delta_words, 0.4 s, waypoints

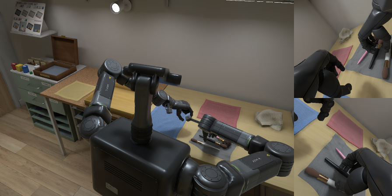R 329 796 839, 4 100 6, 53 -7 84, 27, tips 15 26 125, 21 68 126, 4 68 126, -13 69 122, -27 71 109. L 228 738 943, 34 94 6, -92 34 -18, 21, tips 15 -21 124, 15 -72 126, 6 -44 75, -10 -40 66, -21 -39 60. Base. Camera 1602, 0 54 84, 100 1 0

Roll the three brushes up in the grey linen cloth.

R left 12 up 1 near 6 ccw 1 open 1t500500500i500500500m500500500r500500500l500500500 Lt500500500i500501500m500500500r500501500l500500500 B500500500
